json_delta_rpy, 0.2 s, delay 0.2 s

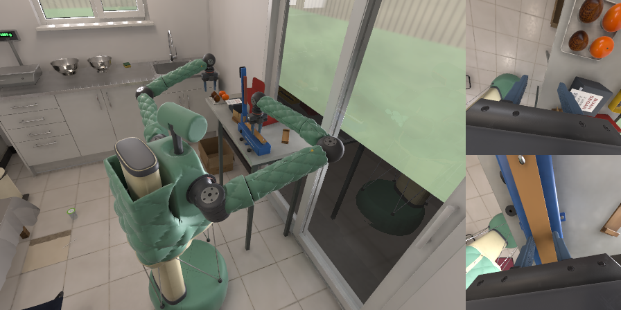R 609 84 89, 0 0 -100, 96 -28 0, 35. L 651 638 164, 0 0 -100, 96 -28 0, 60. Base. Camera -304 -828 885, 50 62 -61, 79 -62 2

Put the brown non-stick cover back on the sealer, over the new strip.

{"right": {"position": {"x": 0.3, "y": 0.0, "z": 1.9}, "rotation": {"roll": -0.1, "pitch": 0.1, "yaw": 0.0}, "grip": 0.47}}
